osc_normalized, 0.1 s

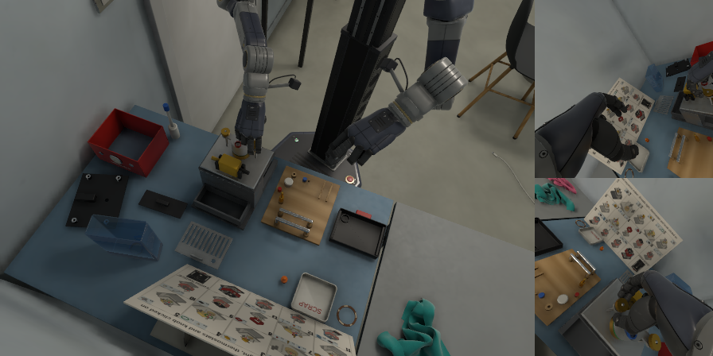R 472 16 223, 0 0 -100, 83 56 0, 29, tips 15 25 124, 24 69 126, 6 69 125, -10 41 65, -21 40 59. L 457 271 414, 25 -9 -97, -91 33 -26, 64, tips 15 -7 125, 24 -86 126, 7 -86 126, -10 -41 66, -21 -39 59. Base. Camera 898 404 1068, -38 -30 -88, -67 74 4

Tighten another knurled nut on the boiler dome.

[0.000, 0.000, 0.000, 0.000, 0.000, 0.000, 0.56, 0.000, 0.016, 0.000, 0.000, -0.019, 0.000, 0.000, -0.015, 0.000, 0.000, 0.000, 0.000, 0.000, 0.000, 0.000, 0.000, 0.000, 0.000, 0.000, 0.000, 0.000, -0.34, 0.000, 0.000, 0.000, 0.000, 0.000, 0.000, 0.000, 0.000, 0.000, 0.000, 0.000, 0.000, 0.000, 0.000, 0.000, 0.000, 0.000, 0.000]
